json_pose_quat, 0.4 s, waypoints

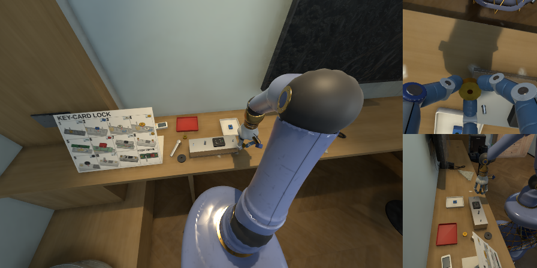R 402 -117 101, 0 -1 -100, 35 94 -1, 20, tips 0 -18 147, 16 9 146, -15 9 147. Camera 15 142 701, 62 -8 -78, -12 -99 0
{"arm": {"position": [0.402, -0.117, 0.101], "rotation": [0.002, 0.177, 0.984, -0.006], "gripper": 0.020, "thumb": [0.000, -0.018, 0.147], "index": [0.016, 0.009, 0.146], "middle": [-0.015, 0.009, 0.147]}}

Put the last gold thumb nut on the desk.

{"arm": {"position": [0.372, -0.136, 0.051], "rotation": [0.001, 0.519, 0.855, -0.005], "gripper": 0.005, "thumb": [0.000, -0.008, 0.142], "index": [0.002, 0.001, 0.138], "middle": [-0.002, 0.002, 0.140]}}
